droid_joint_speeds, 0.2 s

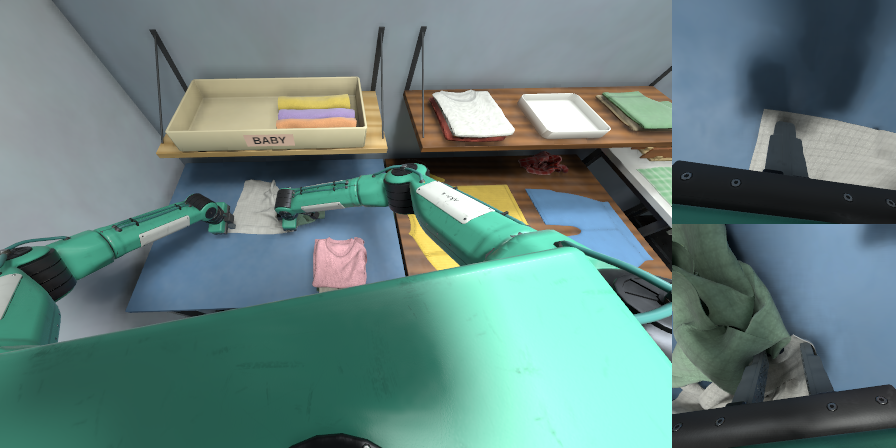R joints 61 1 -104 62 56 -57 -6, 601 78 24, 22 7 -97, -97 16 -20, 35. L joints 56 42 -93 73 66 -46 -58, 637 320 15, 21 -7 -97, 97 -14 22, 0. Torso joints 792. Base. Camera 121 -10 806, 49 -9 -87, -18 -98 0

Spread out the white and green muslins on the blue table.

[0.21, 0.17, -0.04, 0.46, -0.13, -0.17, 0.28, 0.67, 0.00, 0.00, 0.00, 0.01, 0.00, 0.00, 0.01, 1.00, 0.000, 0.000, 0.000, 0.00]
